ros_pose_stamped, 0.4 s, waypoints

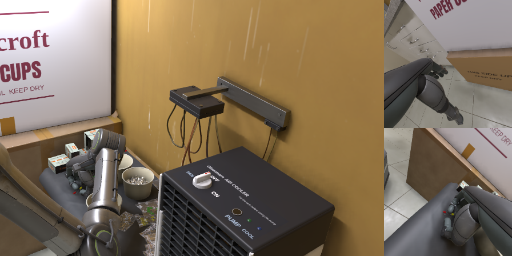R 513 -370 -1, 0 1 -100, 57 82 0, 6, tips 21 39 128, 21 73 130, 7 52 88, -12 48 78, -25 47 71. L 448 408 184, 0 0 -100, -100 0 0, 114, tips 18 13 147, 25 -124 148, 5 -125 149, -15 -125 145, -33 -123 122. Camera -507 -772 807, 88 7 -46, 13 -99 9
right_pose: {position: {x: 0.5134, y: -0.3699, z: -0.0009}, orientation: {x: -0.299, y: -0.954, z: -0.002, w: 0.003}}
right_gripper: {position: 0.0060}
right_thumb: {thumb_x: 0.0206, thumb_y: 0.0385, thumb_z: 0.1278}
right_index: {index_x: 0.0215, index_y: 0.0727, index_z: 0.1297}
right_middle: {middle_x: 0.0075, middle_y: 0.0518, middle_z: 0.0881}
right_ring: {ring_x: -0.0120, ring_y: 0.0480, ring_z: 0.0784}
right_little: {little_x: -0.0254, little_y: 0.0468, little_z: 0.0708}
left_pose: {position: {x: 0.4480, y: 0.4075, z: 0.1842}, orientation: {x: 0.707, y: -0.707, z: -0.001, w: 0.001}}
left_gripper: {position: 0.1142}
left_thumb: {thumb_x: 0.0179, thumb_y: 0.0126, thumb_z: 0.1470}
left_index: {index_x: 0.0251, index_y: -0.1241, index_z: 0.1484}
left_middle: {middle_x: 0.0048, middle_y: -0.1245, middle_z: 0.1491}
left_ring: {ring_x: -0.0149, ring_y: -0.1253, ring_z: 0.1446}
left_little: {little_x: -0.0334, little_y: -0.1230, little_z: 0.1224}

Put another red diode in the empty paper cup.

right_pose: {position: {x: 0.5075, y: -0.3686, z: 0.0060}, orientation: {x: -0.299, y: -0.954, z: -0.002, w: 0.003}}
right_gripper: {position: 0.0058}
right_thumb: {thumb_x: 0.0207, thumb_y: 0.0382, thumb_z: 0.1278}
right_index: {index_x: 0.0214, index_y: 0.0723, index_z: 0.1296}
right_middle: {middle_x: 0.0074, middle_y: 0.0523, middle_z: 0.0880}
right_ring: {ring_x: -0.0121, ring_y: 0.0488, ring_z: 0.0777}
right_little: {little_x: -0.0255, little_y: 0.0467, little_z: 0.0706}
left_pose: {position: {x: 0.4479, y: 0.4075, z: 0.1843}, orientation: {x: 0.707, y: -0.707, z: 0.000, w: 0.000}}
